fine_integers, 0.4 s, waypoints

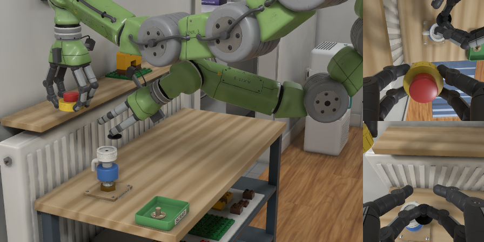R 604 -11 172, 81 11 -58, 14 -99 1, 29, tips 18 -22 147, 18 22 147, -18 11 145, -18 -11 145. L 644 88 247, 0 0 -100, -100 1 0, 37, tips 19 26 145, 18 -27 145, -18 -28 145, -18 27 145. Base. Camera -230 1133 654, 46 -83 -32, -87 -49 0
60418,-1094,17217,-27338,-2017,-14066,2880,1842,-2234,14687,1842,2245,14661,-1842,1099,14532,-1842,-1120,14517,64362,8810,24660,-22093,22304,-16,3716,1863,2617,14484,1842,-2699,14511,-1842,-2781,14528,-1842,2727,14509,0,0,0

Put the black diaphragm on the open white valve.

60567,1683,16161,-27178,-2422,-13982,2914,1842,-2229,14688,1842,2237,14665,-1842,-954,13528,-1842,949,13499,64381,8826,24669,-22103,22306,-33,2187,1745,-1384,12375,2242,2901,10611,-1442,2819,10428,-1442,-2873,10509,-1,3,1
